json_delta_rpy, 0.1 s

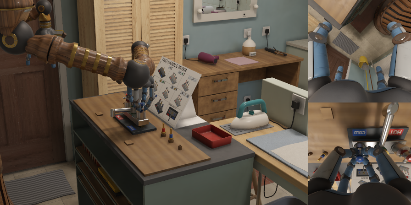R 660 -24 134, 0 0 -100, 71 71 0, 21, tips 0 -20 180, 20 0 180, 0 21 180, -20 0 180. L 342 487 283, 0 0 -100, 0 -100 0, 195, tips 0 110 179, 110 0 179, 0 -110 179, -110 0 179. Base. Camera -132 -1830 884, 40 85 -35, 90 -43 -1

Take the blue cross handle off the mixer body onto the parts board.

{"right": {"position": {"x": 0.3, "y": -0.9, "z": 0.9}, "grip": 0.02, "thumb": {"thumb_x": 0.0, "thumb_y": 5.0, "thumb_z": -2.7}, "index": {"index_x": -7.1, "index_y": 0.0, "index_z": -4.8}, "middle": {"middle_x": 0.0, "middle_y": -7.0, "middle_z": -4.7}, "ring": {"ring_x": 6.1, "ring_y": 0.0, "ring_z": -4.7}}}
